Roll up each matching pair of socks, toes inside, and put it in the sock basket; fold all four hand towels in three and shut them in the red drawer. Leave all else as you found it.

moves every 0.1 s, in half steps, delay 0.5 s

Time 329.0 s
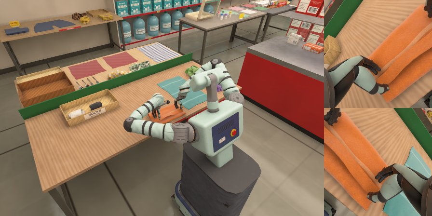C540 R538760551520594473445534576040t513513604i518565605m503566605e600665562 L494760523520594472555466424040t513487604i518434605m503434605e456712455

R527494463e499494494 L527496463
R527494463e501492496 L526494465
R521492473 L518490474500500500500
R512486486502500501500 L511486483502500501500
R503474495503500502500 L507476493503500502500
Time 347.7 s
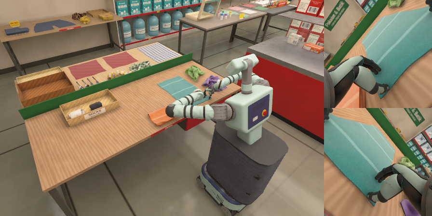C540 R605767602500600500441500581037t513514604i518564605m503564605e684718619 L559768570500600500559501419037t513486604i518436605m504436605e520721498

Rt500504500i500493499m500496500 L501502498t500495500i500505500m500505500
Rt500504500i500494500m500495500 Lt500495500i500506500m500505500
Rt500504500 Lt500495500i500506500m500505500
Rt500505500i500495500m500496501 Lt500495500i500506500m500505500
Ri500494500m500496501 Lt500495500i500506500m500505500
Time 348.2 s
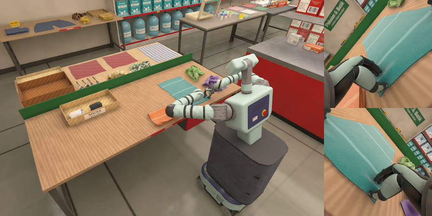C540 R605767602500600500441500581026t513519604i518557606m503559605e684717619 L560768570500600500559501419026t513481605i518442605m504442605e520721498

Rt500505500i500493499m500495500 L501504498t500494500i500507500m500505500
Rt500505500i500493500m500495500 Lt500494500i500507500m500505500
Rt500505500i500493499m500495500 Lt500494500i500508499m500505500
R501500498t500506500i500493499m500495500 L502504497t500493499i500509498m500505500
Rt500507500i500493498m500495500 Lt500491499m500506500
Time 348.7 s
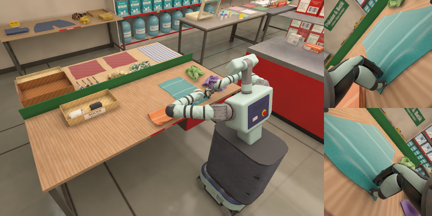C540 R605767602500600500441500581015t513524605i518550606m503552605e684717619 L559767570500600500559501419014t513475605i518449606m504449605e520721498

Rt500503499m500494499 Lt500496499i499504499m500504499
Ri499496499m500494500 L502502497t501483495i498512496m500506497
Ri499498499m500494499 Lt503471487i497520490m500510494
Rt500505499i499497499 Lt505463481i496526486m500512493
R502500497t501518495i499490496m501496497 L501502498
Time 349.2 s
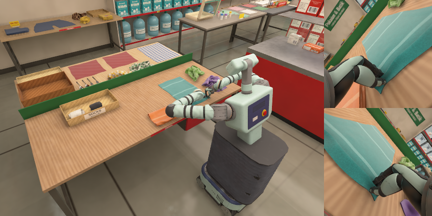C540 R605767602500600500441500581006t513527606i518544606m503547606e684717619 L560767570500600501559501419004t513472606i519456606m504454606e520721498

Rt503530488i498483492m501493495
Rt504537481i497477487m501490493 Lt504465481
Rt504536482
R501500498
R501502498
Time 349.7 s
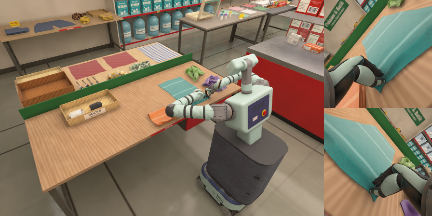C540 R605767602500600500441500581004t513525606i518542605m503542606e684717619 L560767570500600500559500419000t513470605i518457606m506456605e520721498

L501504498
hold
L501502498
hold
R501502498
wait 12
R502494497498500499500 L503494495498500499500
R503486495497500498500 L504486493495500497500
R507474493493500496500 L507474490493500496500
R511464488492500494500 L512464486492500494500
R513462485490500493500 L514460483490500493500
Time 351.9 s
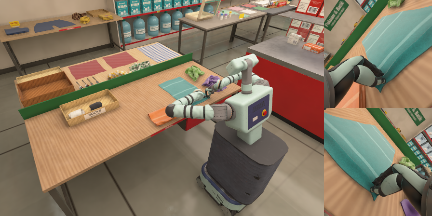C540 R605767602500600500441500581000t513529605i518541605m504542605e684717619 L560767570500600500559500419000t513469605i519457606m507457605e520721498

R512462482488500492500 L513462480488500492500
R513462480488500492500 L516464477488500492500
R517464478488500492500 L517464475488500492500
R520466475488500492500 L520466475487500491500
R519468472488500489500 L521468473487500491500
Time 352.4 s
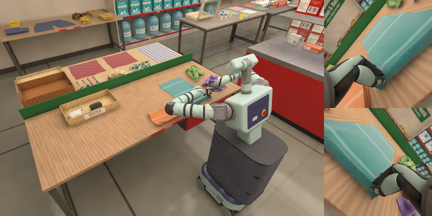C540 R607762600504600495442507581000t513529605i518541605m504542605e684713620 L561762568504600495558493419000t513469605i519457606m507456605e519717499

R521470469488500489500 L521468469488500492500
R522472467488500492500 L521472469488500492500
R521474469488500492500 L523476470488500492500
R520478470488500492500 L522478471488500492500
R517484475492500494500 L516484477492500494500
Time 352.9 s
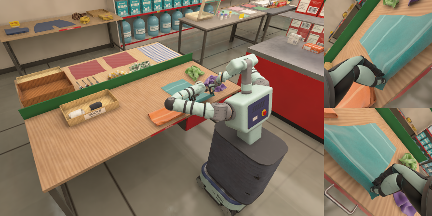C540 R611753594511598484442520579000t513529605i518541605m504542605e685704620 L566753561512598484557480421000t513470605i519457606m507456605e518707499

R512490482495500497500 L511490483493500496500
R507494490498500496500 L507494490
L503496495
R501498498498500499500
hold
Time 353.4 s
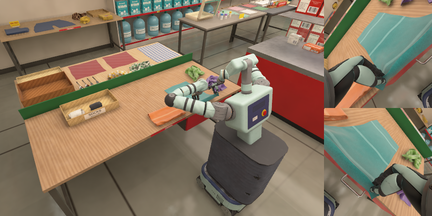C540 R617746586518595474444532577000t513529605i518541605m504542605e685696620 L572746553519595474556468423000t513470605i519457606m507456605e519699499

hold
Li496524487
R499496502 L499498502
R494496508 L494498508498500499500
R489498517497500498500 L489498517497500498500
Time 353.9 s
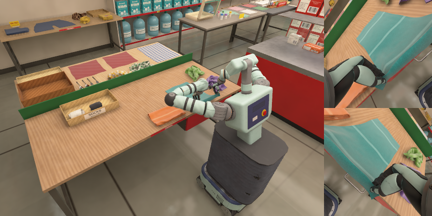C540 R618746584520594472445535576000t513529605i518541605m504542605e685694620 L573746551520594472555466424000t513470605i519457606m507456605e519697499

R483500525495500497500 L483498525495500497500
R479500531495500497500 L479498531495500497500
R476498535495500497500 L475498536495500497500
R475498536493500496500e487522501 L473498537493500496500e503522514
R474500535493500496500 L474500535494500494500
R475504536495500497500 L475504534495500497500
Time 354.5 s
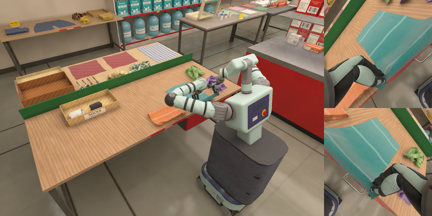C540 R616746587522593470446537576000t513529605i518541605m504542605e685695620 L571746554521593471555464425000t513470605i518457606m507456605e519698499

R475506536495500497500 L476506535495500497500
R476512535495500497500 L476512535495500497500
R478520533495500497500 L478520533495500497500
R478524533495500497500 L476524532493500496500
R477524530495500497500 L478524533493500496500
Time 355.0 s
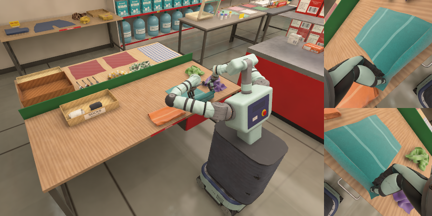C540 R609746597526590465447544573000t513529605i518541605m504542605e682699620 L564746564526590465553456427000t513470605i518457606m507456605e519702502

R477524530495500497500 L479524531495500497500
R479524531495500497500 L477524530
R479524531 L477524530498500499500
R480524530498500499500 L480524530497500498500
R481522528498500499500 L481522528
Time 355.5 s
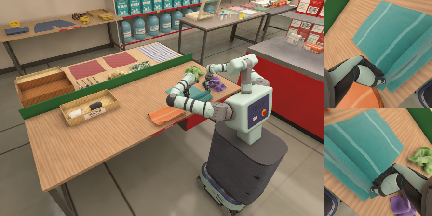C540 R602752607530586459449550570000t513529605i518541605m504542605e676704620 L557752574530586459551449430000t513470605i518457606m507456605e522706508

R482522526498500499500 L482520526498500499500
R484518520 L485518522
R490512515500502500500 L490514515500500500500
R494506508 L494508508
R499500502500500500500
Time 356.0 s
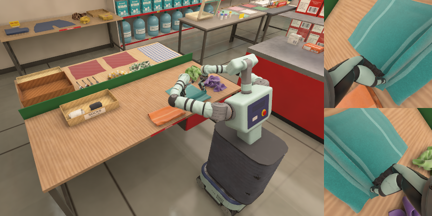C540 R596759615533583456451555568000t513529605i518541605m504542605e669709618 L551759583532583455549445433000t513470605i518457606m507456605e525711514

R501498498
hold
hold
R500496500503500502500t504532484i497480489m500491495 L500496500502500501500t504468483i497522488m497510494
Rt502519492i499494497m499500498 L500496500503500502500t502482492i498509495m497502497
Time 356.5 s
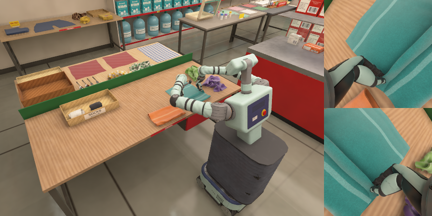C540 R592764620533582454452557567000t513529605i518541605m504542605e664713617 L547764587533582454548443433000t513470605i518457606m507456605e528715518

R500496500502500504500t500500498i500509500m499511500 L500496500505500503500t500501498i500491500m496491499
R500496500504500505500t499492500i500512500m499511500 L500496500505500503500t500509499i500486500m498488499e503512499
R501496498505500503500t500490500i500515500m500515501 L501496498505500503500t500511500i500484500m498487501
R501496498505500503500i500514499 L501496498503500502500t500511500i500489499m499491501
R502496501505500503500t500496500i500507500m500505500 L498496499503500502500t500505500i500496499m499496500
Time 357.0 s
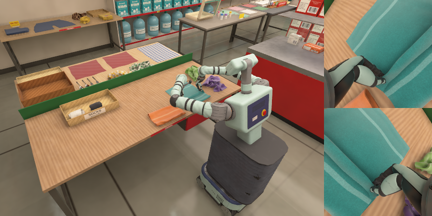C540 R592764620533583455452555568000t513529605i518541605m505542605e664713617 L547764588532583455549445433000t513470605i518457606m507456605e528715518

R502496501505500503500i500501500 L500496500505500503500t500501500i500501500
L501496498505500503500m500501500
R501496498503500502500t500501500 L501496498503500502500
L501496498502500501500
R501498498
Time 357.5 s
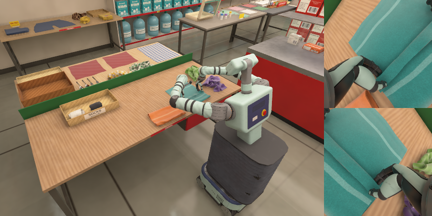C540 R592763621530586458450551570025t513521605i518558605m504558605e666713617 L547763588530586458550449431026t513479604i518441605m503442605e528716517

hold
hold
hold
hold
hold
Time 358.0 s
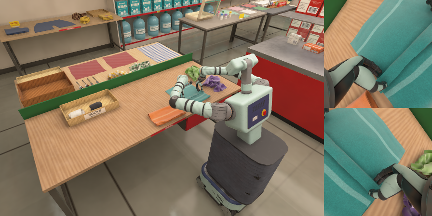C540 R592763621528588461449548571025t513521604i518558605m504558605e667713617 L546763588528588461551452429025t513479604i518442606m503442605e527716516

hold
L501498498
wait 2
R504496498 L501496498
R503496499502500501500t500494500i500505500m500505500 L501496498502500501500t500505500i500495500m500495500
R500498500505500503500t500492500i500508500m500507500 L500496500505500503500t500508500i500492500m500492500
R499498502508500506500m500507500 L498498503508500506500t500507500
R497498505510500507500 L497500505510500507500
R494498508512500508500e501516498 L494500508513500509500
R492500512515500510500 L493498510515500510500
R491500513517500511500 L492498512515500510500
